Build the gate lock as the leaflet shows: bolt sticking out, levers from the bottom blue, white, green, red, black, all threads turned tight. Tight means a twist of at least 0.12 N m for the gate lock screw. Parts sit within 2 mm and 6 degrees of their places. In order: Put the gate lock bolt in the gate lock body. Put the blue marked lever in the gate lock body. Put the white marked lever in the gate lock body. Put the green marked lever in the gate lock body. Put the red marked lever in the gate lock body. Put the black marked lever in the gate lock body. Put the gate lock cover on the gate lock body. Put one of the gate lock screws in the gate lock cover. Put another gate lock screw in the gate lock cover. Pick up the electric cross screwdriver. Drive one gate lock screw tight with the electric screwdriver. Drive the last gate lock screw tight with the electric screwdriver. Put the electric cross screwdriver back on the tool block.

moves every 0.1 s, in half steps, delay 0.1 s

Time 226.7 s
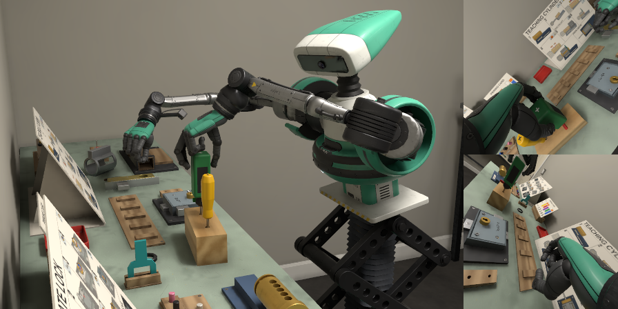C515 R432619662488596473483472406008t517531606i518563607m507543574r490541566l479539559e510581741 L480594580498600500600502503053t520488625i523419626m505421625r490458559l478459553e569560524

Lt497500500r500500503l500500502
Li500500499r500500502l500500502
L500494500r500500502
L500482500
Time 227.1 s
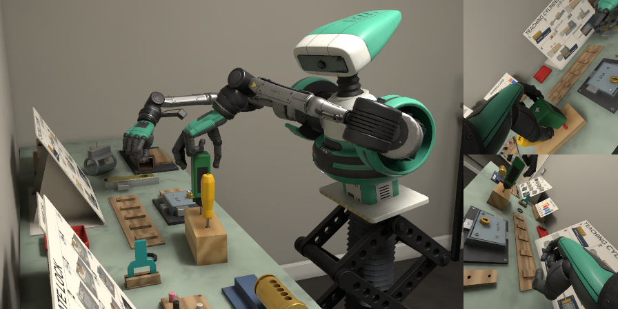C515 R432619662488596473483472406008t517531606i518563607m507543574r490541566l479539559e510581741 L480595580498600500600502503062t515492625i524415626m506415625r490459564l478460557e569560524

L500464500r500500502l500500502
L502444501r500501501
L504434498l501500501
L510436493
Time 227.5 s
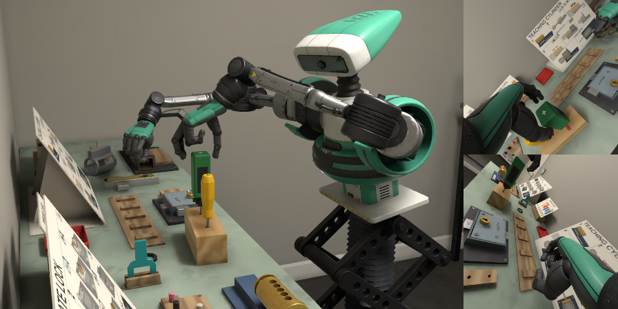C515 R432619662488596473483472406008t517531606i518563607m507543574r490541566l479539559e510581741 L480586580498600500600502503061t515492625i524415625m506415625r490460566l478461559e569558525

L525450476
L545464456e548496478
L562476439e568506468
L572480431e576512467
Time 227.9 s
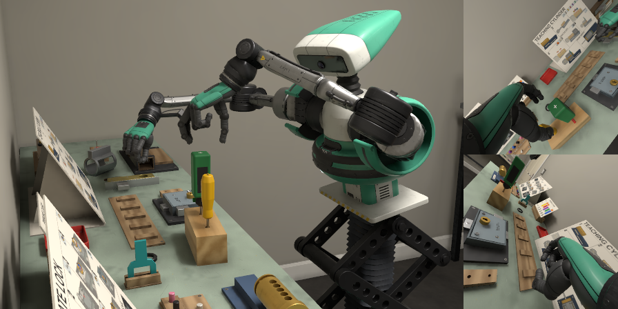C515 R432619662488596473483472406008t517531606i518563607m507543574r490541566l479539559e510581741 L487577574498600500600502503061t515492625i524415625m506415625r490460566l479461559e573556524

L570482435
L558484444
L542490459
L527492473
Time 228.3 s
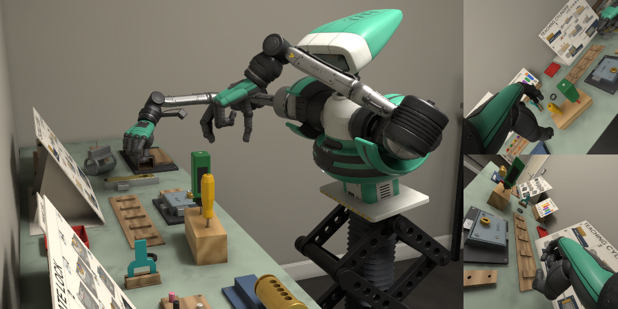C515 R432619662488596473483472406008t517531606i518563607m507543574r490541566l479539559e510581741 L500574562498600500600502503061t515492625i524415625m506415625r490460566l479461559e588559517

L515496486
L506498495
hold
hold
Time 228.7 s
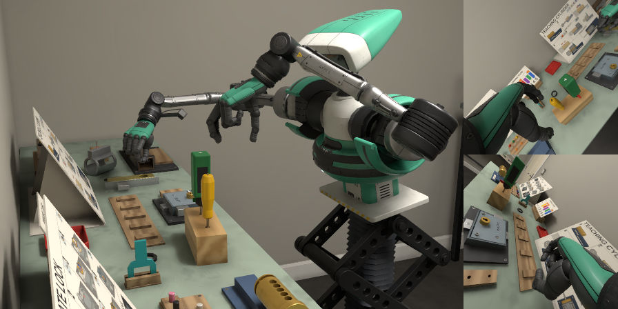C515 R432619662488596473483472406008t517531606i518563607m507543574r490541566l479539559e510581741 L502573559498600500600502503061t515492625i524415625m506415625r490460566l479461559e592561516

hold
hold
hold
hold
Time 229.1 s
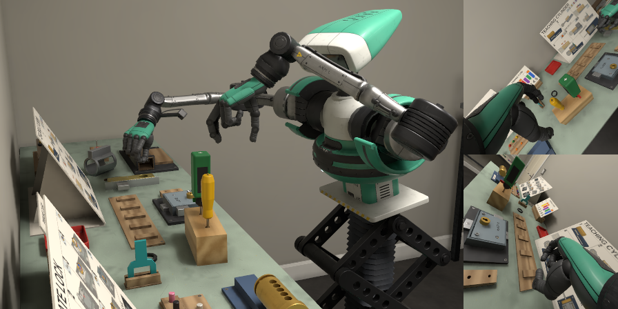C515 R432619662488596473483472406008t517531606i518563607m507543574r490541566l479539559e510581741 L502573559498600500600502503061t515492625i524415625m506415625r490460566l479461559e592561516

L500500500
hold
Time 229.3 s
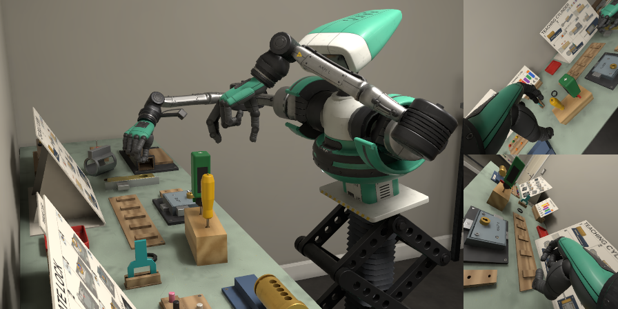C515 R432619662488596473483472406008t517531606i518563607m507543574r490541566l479539559e510581741 L502573559498600500600502503061t515492625i524415625m506415625r490460566l479461559e592561516

hold
hold
hold
hold
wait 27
done
